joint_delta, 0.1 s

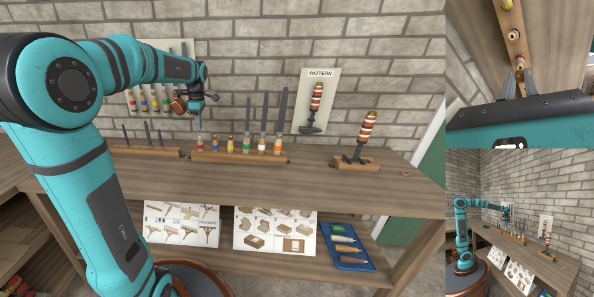R joints 33 -7 108 0 78 -99, 502 -284 164, 0 0 -100, -91 40 0, 18. Camera -296 -140 507, 83 -26 -49, -31 -95 -1

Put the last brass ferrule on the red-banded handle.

R500500503500497500482
